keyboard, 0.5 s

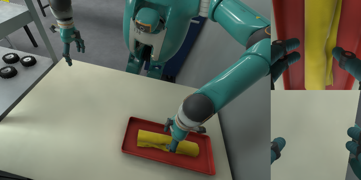R -246 413 526, 0 100 0, 19 0 98, 92, tips 0 -55 146, 12 54 147, -12 54 147. L 190 499 176, 0 100 1, -19 1 -98, 47, tips 0 33 145, 12 -32 146, -12 -31 147. Base. Camera 552, 9 77 63, 99 -11 0

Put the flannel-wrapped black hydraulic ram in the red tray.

L> f27 i6 l1
